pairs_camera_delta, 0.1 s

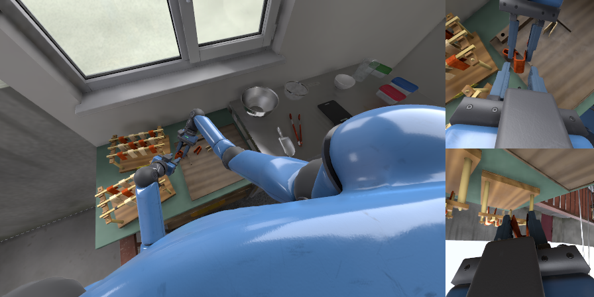R -229 26 815, -45 85 28, 88 47 -2, 30. L -243 50 743, 14 -23 96, 88 47 -1, 34. Base. Camera 878, 0 -51 -86

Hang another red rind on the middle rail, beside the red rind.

R: position x=+0 y=+0 z=+0 rotation rx=+0.1 ry=+0.0 rz=+0.0 grip=-4 | L: position x=+1 y=-2 z=+10 rotation rx=+0.0 ry=+0.8 rz=-1.6 | base forward=+0 left=+0 turn_left=+0.0
